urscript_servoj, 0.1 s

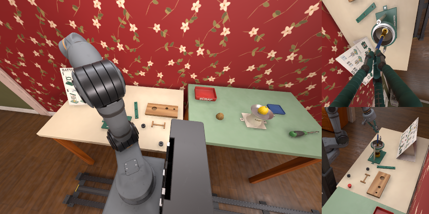R joints 59 -14 -14 113 -25 69 -92, 342 -375 315, 21 -34 -92, -46 80 -39, 10. Torso joints 683. Base. Camera -49 91 755, 9 -66 -74, -99 -14 0
servoj([1.0351, -0.2456, -0.2501, 1.9727, -0.4352, 1.2039, -1.6062])
rq_move(236)
set_torso([0.683])
set_base([0.000, 0.000, 0.0000])

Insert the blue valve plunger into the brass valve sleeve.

servoj([1.0345, -0.2447, -0.2502, 1.9894, -0.4295, 1.1834, -1.5979])
rq_move(241)
